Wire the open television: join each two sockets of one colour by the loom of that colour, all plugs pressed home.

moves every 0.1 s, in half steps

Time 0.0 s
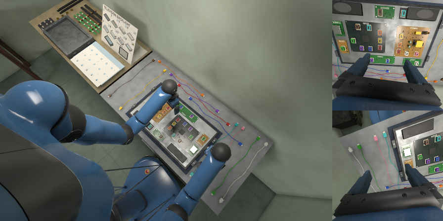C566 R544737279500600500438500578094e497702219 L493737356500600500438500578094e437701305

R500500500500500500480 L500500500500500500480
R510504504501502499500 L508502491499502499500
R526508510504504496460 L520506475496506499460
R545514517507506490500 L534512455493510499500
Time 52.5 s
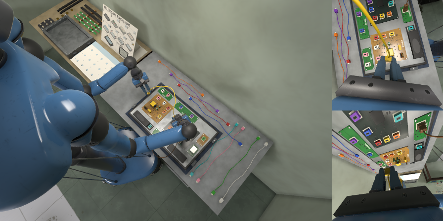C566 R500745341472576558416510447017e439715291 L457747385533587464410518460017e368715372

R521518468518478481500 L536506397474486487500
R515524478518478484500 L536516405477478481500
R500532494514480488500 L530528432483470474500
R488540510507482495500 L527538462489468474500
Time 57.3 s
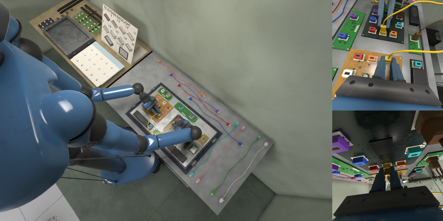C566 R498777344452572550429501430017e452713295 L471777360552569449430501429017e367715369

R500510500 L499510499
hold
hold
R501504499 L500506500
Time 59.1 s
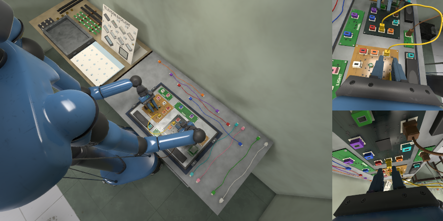C566 R506765337459575552423502436025e451714293 L464766367542575448424497435025e365715369

R552410456500538489503 L447418557522518520503
R557406462500542489500 L442428572530514517500
R563404471500542489500 L440444586537510516500
R569406479498540490500 L440460597540508515500
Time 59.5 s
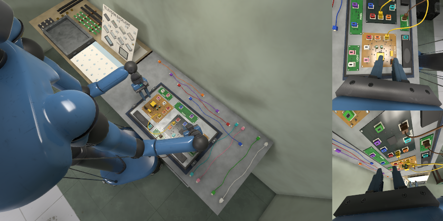C566 R518745328484578560408510463028e449714290 L452750382526589463418500442028e366715370

R573408486498540493500 L442470607542506514500
R575412490498538493500 L442476613543506512500
R575414490498538493500 L442476613543504512500
R573414491497536494500 L439474613543504512500
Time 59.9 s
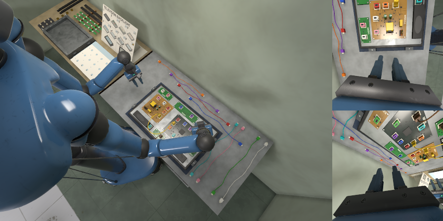C566 R532727325504579561402514487028e458712290 L441745403518598488416509447028e366715372

R573414491497536494500 L439470610543506512500
R575414496497536492500 L439466610543506515500
R575416496495536493500 L441460608542506517500
R576414497495536493500 L442454607540506518500
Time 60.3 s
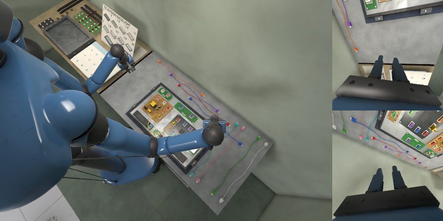C566 R551706323526580554403519518028e472707291 L426737430508597521412517455028e365715373

R579414497495538493500 L443448606542508520500
R581412498494538495500 L443440600542508520500
R579410497494538495500 L446432594542508520500
R578410498494538495500 L449424584540508521500
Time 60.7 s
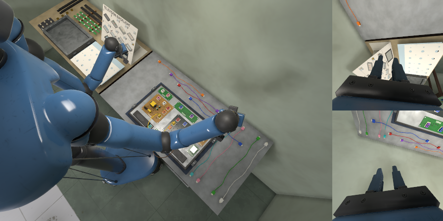C566 R568686323543581540413524543028e488697294 L414724452497587549408516465028e366715375

R579410500493538496500 L452414575540506521500
R578410501494536497500 L457400561538504521500
R572412501493534499500 L461390545535502521500
R564420499493532499500 L466384525530500520500
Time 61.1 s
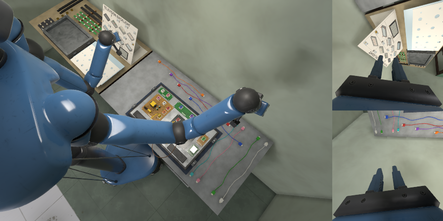C566 R585667323553582523429528564028e504680301 L404703465487569571405511472028e369714379

R554426501493530499500 L471380508528496517500
R545436501493526502500 L476380491523494516500
R537444501493522502500 L477382478518492513500
R530452500494518503500 L480384471516488509500
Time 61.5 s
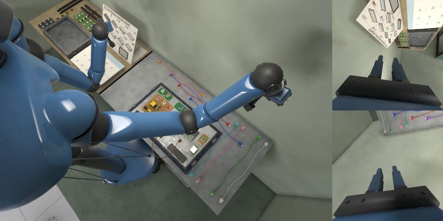C566 R596652323555583507443531576028e513664307 L399677464477554581405505470028e378711385

R524456500496516502500 L485384469516488509500
R521462501496514502500 L489384468514488508500
R518468501496512502500 L490384466514486505500
R514474499496510502500 L490386461513484504500
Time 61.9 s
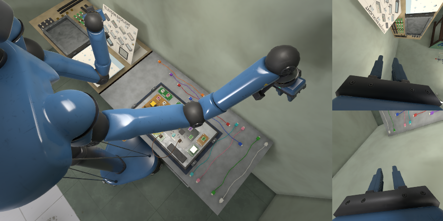C566 R601644323554584499451533581028e517653311 L396651457467543584408504462028e395702393

R513476501497508500500 L487388455510484504500
R511476500499508501500 L482396445506482503500
R511474500499510501500 L476402434501482499500
R510472498496510502500 L470414423494482495500
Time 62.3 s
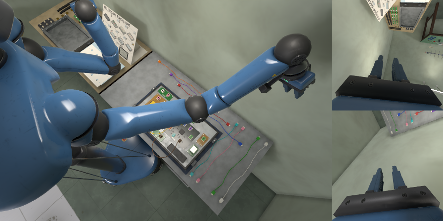C566 R604639323552585493456533583028e519645313 L392629445456539581413505451028e417685397

R508474500496508502500 L467426415488482492500
R507476498497508500500 L469444419484486491500
R504478498497508500500 L472462428483490489500
R503482500499506501500 L477476443484492491500
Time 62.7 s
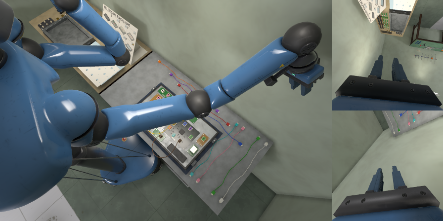C566 R606633323551585488461535585028e520638314 L385616427452551571419505442028e435663393

R501488501 L483486457487496493500
R500494500 L491494478
L497498494497498500500
hold
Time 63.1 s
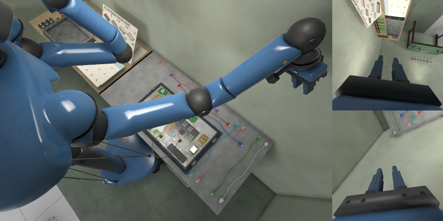C566 R606632323550586487462535585028e520636314 L383615421453557567420504440028e439655391

hold
hold
hold
R499500499 L499500499
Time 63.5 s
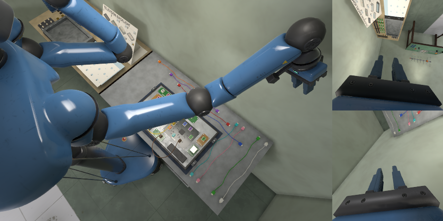C566 R606632323550586487462535585028e520636314 L383615422452557567420504440028e439655391

R500508500e500508503 L499508499e500510500
R499520501e500520503 L500520500e500520500
R499532501e500532503 L500532500e500532500
R500540500e499540501 L501540501e500540500
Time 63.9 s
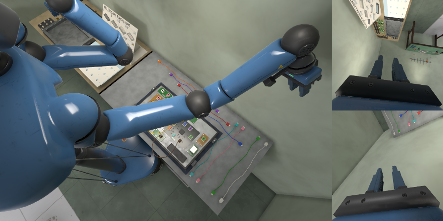C566 R606638323550586487462535585028e520640315 L383620422452557567420504440028e439660391

R500548500e499546501 L500548500e497550500
R500546500e499546501 L500546500e497548500
R500542500e499544501 L499544499e499544499
R499540499e499542501 L499542499e500542500
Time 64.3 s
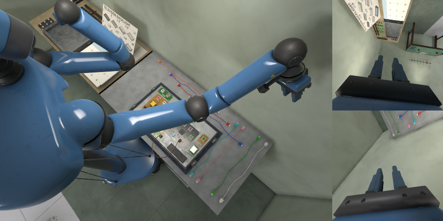C566 R606648323550585487462535585028e520651314 L383631422452557567420504440028e438670391

R499540499e499540501 L499540499e500540500
R499536499e499538501 L500538500e500538500
R500538500e499538501 L500538500e500538500
R500538500e500538503 L499538501e501538501
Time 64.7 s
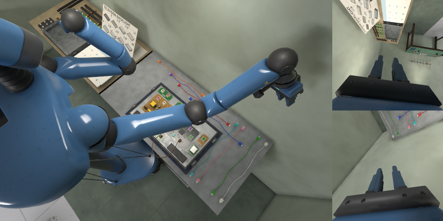C566 R606657323550586487462535585028e520659314 L383639422452557567420504440028e438679390

R500540500e500540503 L499540501e501538501
R499542499e499544501 L500542500e500544500
R499540499e499540501 L499540499e501540499
R500540500e499540501 L499542499e500540500
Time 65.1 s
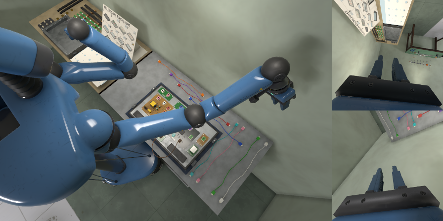C566 R606666323550586487462535585028e520669314 L383649422452557567420504440028e438689391

R500540500e500540503 L500540500e500540500
R499538501e500540503 L500538500e500540500
R497536500e499538501 L500538500e500538500
R499538499e499538501 L499538499e500538500
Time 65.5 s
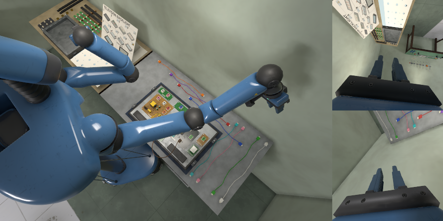C566 R606674323550586487462535585028e520678315 L383656422452557567420504440028e438698391

R500536500e499536501 L499536499e500536500
R500534500e500534503 L499534499e501534501
R499526499e501528501 L500526500e506526503
R499514499e501518501 L500516500e506514503
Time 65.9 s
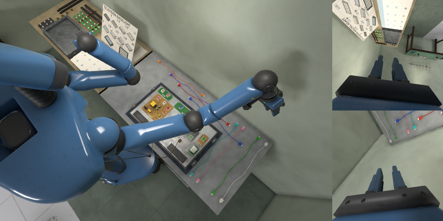C566 R606682323550586487462535585028e520685314 L383664422452557567420504440028e439705391

R500504500
hold
hold
hold
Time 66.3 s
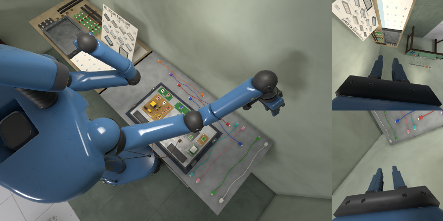C566 R606682323550585487462535585028e520686315 L383664422452557567420504440028e439705391

hold
R500502500
R500508500 L500508500
R499518499e499518501 L499518501e500518500
R499528499e500530503 L497528500e501528501
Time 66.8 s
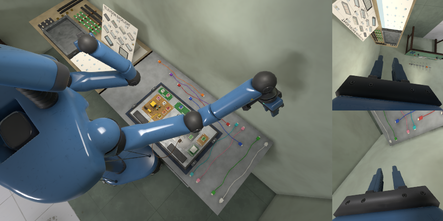C566 R606684323550586487462535585028e520688314 L383666422452557567420504440028e439707391

R500536500e500538503 L500538500e501536499
R500544500e499544501 L501546499e499546499
R500556500e499554501 L500554500e494556497
R500550500e499548501 L500548500e496550499
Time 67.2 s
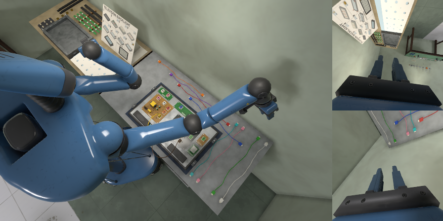C566 R606692323550586487462535585028e520698314 L383675422452557567420504440028e438718391

R500536500e500538503 L500538500e500538500
R499536499e500538503 L499540499e500540500
R499538499e499540501 L497540500e500540500
R500540500e499540501 L500540500e500540500
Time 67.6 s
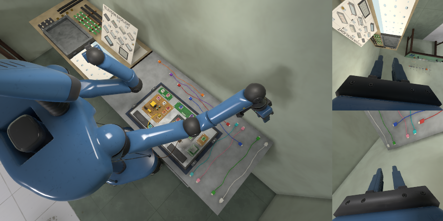C566 R606703323550586487462535585028e520707314 L383686422452557567420504440028e438727391

R500538500e500538503 L500538500e501538501
R499540501e500540503 L500540500e501538501
R500542500e499544501 L500544500e500544500
R499544499e499544501 L499544499e500544500
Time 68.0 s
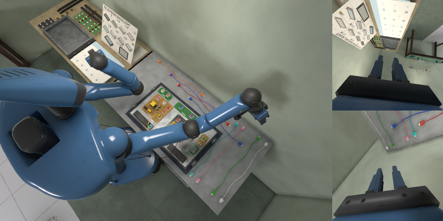C566 R606712323550585487462535585028e520716314 L383695422452557567420504440028e438736391

R499540499e499542501 L499540499e500540500
R500538500e499538501 L500538500e500538500
R500538500e499540501 L500538500e500540500
R500538500e499540501 L500538500e500538500
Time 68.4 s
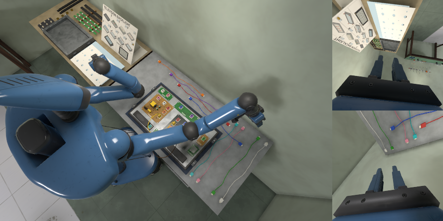C566 R606721323550585487462535585028e520725314 L383704422452557567420504440028e438745391

R500538500e499538501 L500538500e500538500
R499538499e499540501 L499540499e500540500
R499534499e500536503 L499536499e501534501
R500526500e500528503 L500526500e506524503
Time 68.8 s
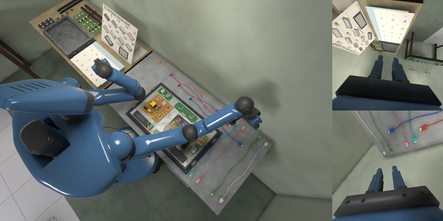C566 R606730323550586487462535585028e520734314 L383712422452557567420504440028e438753391

R500514500 L500514500
hold
L497500500
hold
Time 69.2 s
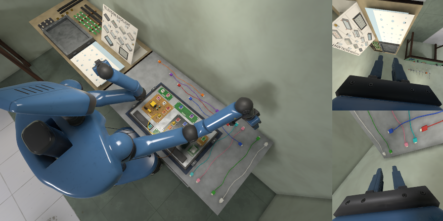C566 R606731323550586487462535585028e520735314 L383714422452557567420504440028e439755391

hold
hold
R500498500499504499500 L513490515504500501500
R500494500497508497500 L530478533511502502500
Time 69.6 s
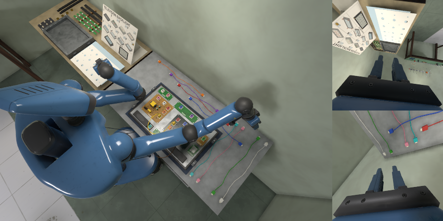C566 R606731323550585486464536586028e520735315 L385712424452555568420505440028e438755391

R502490504496512496500 L546470551516504504500
R502488504496514496500 L561466564519506506500
R503486503497514494500 L575470575519508506500
R503484500495514493500 L584478580516510504500
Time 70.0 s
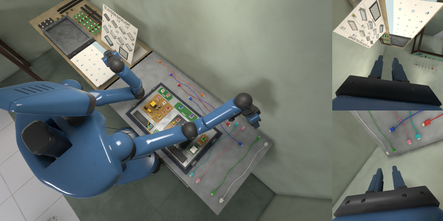C566 R607729323552583478474540588028e519733318 L399706439453544577417509444028e435759396

R501486501495512493500 L587490580513512501500
R500488503497512494500 L585502582511512500500
R500490503498512496500 L585516582507512498500
R501490501498510496500 L584528580503512497500
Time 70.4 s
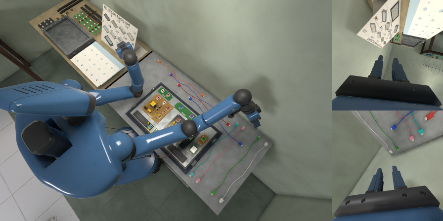C566 R607726324552580472483542589028e519731320 L416707454458539582414512451028e431763401

R500490500497510494500 L579542579498512496500
R499490501497510494500 L577552576495510493500
R499490501498510496500 L574562571491508492500
R500490500498510496500 L573568565490506490500
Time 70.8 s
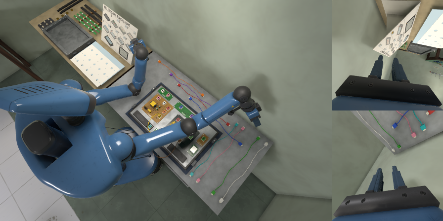C566 R607724324553578466492545589028e518729322 L435720472466545583411514456028e427766406

R500490500498510493500 L573574557488502492500
R500490503498512493500 L571578550487498493500
R500490503498512493500 L571584541486494492500
R499488501498512493500 L569588537484490494500
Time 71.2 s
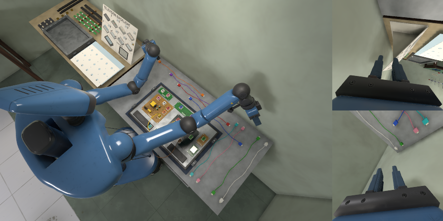C566 R607722325554574460502546589028e517728324 L451738483465555576414514451028e426765409

R499488501497512492500 L566592529484488496500
R499486501497514492500 L563594523484488496500
R497488503498514493500 L560596515483486495500
R496488502498512493500 L555596505481484496500
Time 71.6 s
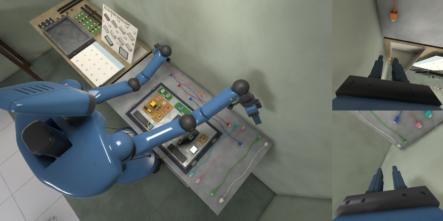C566 R607719325554570453514547587028e516725326 L464759487458564564421508440028e428759411

R497488500497510494500 L542590496483484498500
R499488501497510494500 L528580488486484501500
R499490501500508494500 L515562484489486500500
R497494500498506496500 L506542484492490500500
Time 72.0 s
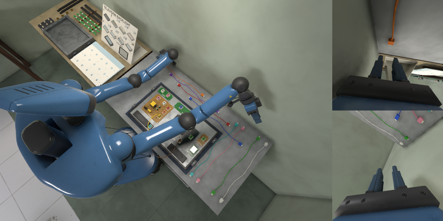C566 R606717325553567449522547585028e516723328 L469775484451570552428501430028e431749412

L502522491496494499500
hold
L500500500
hold
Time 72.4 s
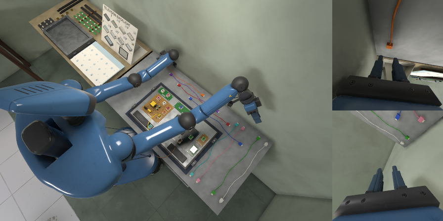C566 R606717326553567448523548585028e516723328 L470777484450571550430501429028e432747412

hold
L500498500
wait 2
L499516499
L496534499499498501500
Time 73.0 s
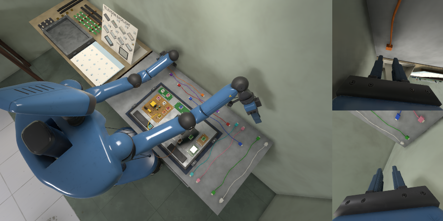C566 R606717325553567448523548585028e516723328 L469779484450571550430500429028e432748412

L497542500
L499536499
L499528499
L500520500
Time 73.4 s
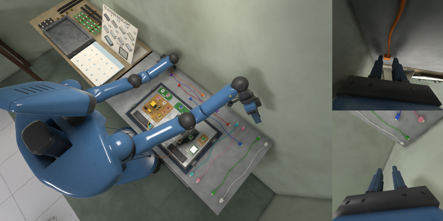C566 R606717326553567448523548585028e516723328 L469787484449571549430500429028e431749412

L500512500
L500504500
L500502500
L500502500499500499472
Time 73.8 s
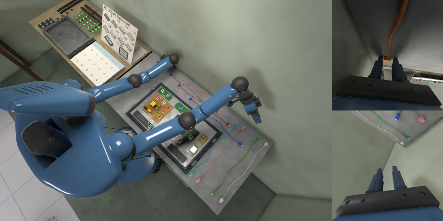C566 R606717325553567448523548585028e516723328 L469788484449571549430500429028e431749412

hold
L500502500500500500500
hold
hold
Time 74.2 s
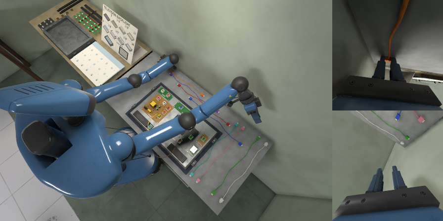C566 R606717325553567448523548585028e516723328 L469788484449571549430500428017e431749412

hold
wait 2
R497488503503508494500 L501482499
R493478507505518488500 L504462496501502499500
R489474509505520488500 L507454490505506494500
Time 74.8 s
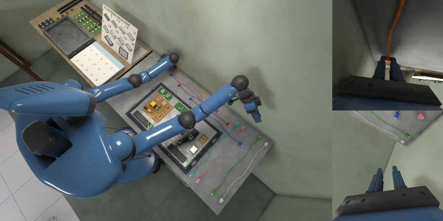C566 R606715326552566446530545584028e515721329 L470784483450571550430501429017e431749412

R488474508505518488500 L504458484508510491500
R486474509505518488500 L499458477508516488500
R485476510505518488500 L495458473509518487500
R475474518509520484500 L501446479505526480500
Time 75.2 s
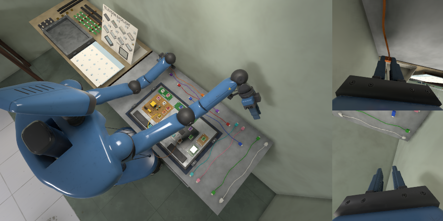C566 R603709328550563441546539580028e513714332 L470775479463572559423511438017e428763407

R464470530513524477500 L512430487499536475500
R450480551519522474500 L521438492493538475500
R439500572523516472500 L524462498488538481500
R441526582522508474500 L520482502487532488500
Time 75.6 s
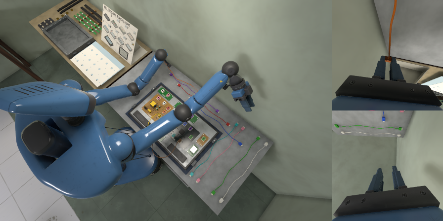C566 R593706339553562442563517576028e509720339 L474763476493578562411524460017e425767408

R445548583518502478500 L516494501490524493500
R449562578512498484500 L511500500493516496500
R451570574511498488500 L508500500494512497500
R453574571510498493500 L506498500497510497500
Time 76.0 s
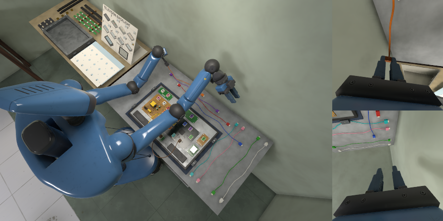C566 R581719357561560449564500577028e501738349 L477762477505582557407525472017e424767410

R456576568508500494500 L503498500499508499500
R456580565506500497500 L501500499497506500500
R457584564506500500500 L501498499497506500500
R459584565 L500498500499506499500
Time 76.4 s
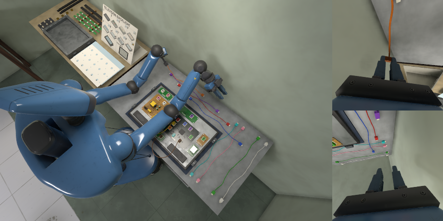C566 R572736372563561452564494577028e492750354 L477762476508583555406525477017e424767411

R459584565504502501500 L500498500500504500500
R460584567504502504500 L500498500500504500500
R463582569505502507500 L501496499500504500500
R463582569505504510500 L501498499500504500500
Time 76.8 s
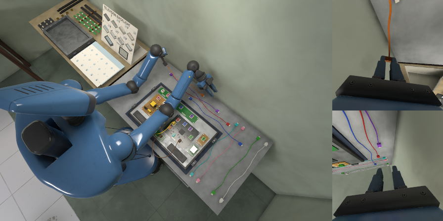C566 R564753385562563453565493576028e485755358 L477761477510583554405525479017e423767411

R462580568503506511500 L501498499500504500500
R460574558502506513500 L500498500499504499500
R462564544500506511500 L500496500499504499500
R467550530500504508500
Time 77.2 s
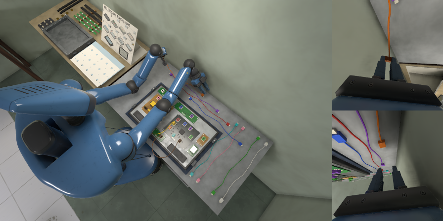C566 R556770399554568451569498573028e481748363 L478761477512584554405525482017e423767412

R474534519502504507500 L499498499500502500500
R485518510
R494504503
hold
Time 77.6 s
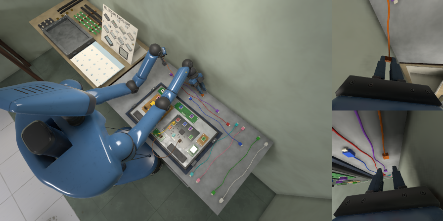C566 R551777403550571450571500571028e480746365 L478761476513584553405525483017e423767412

hold
hold
R500518500500498500500
R499536499
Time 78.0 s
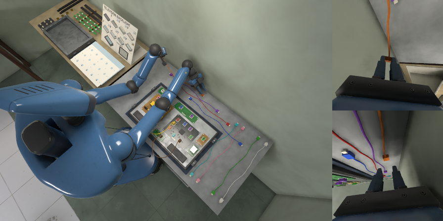C566 R551780403550571450570500571028e480747365 L478761476513584553405525483017e423767412

R499542499500498500500
R500536500
R500528500
R500518500
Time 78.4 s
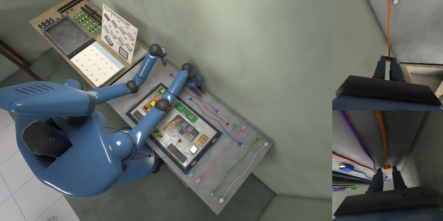C566 R551787403551571451570500572028e479751364 L478761476513584553405525483017e423767412

R500510500
R499506499
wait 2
R500502500500500500472
hold
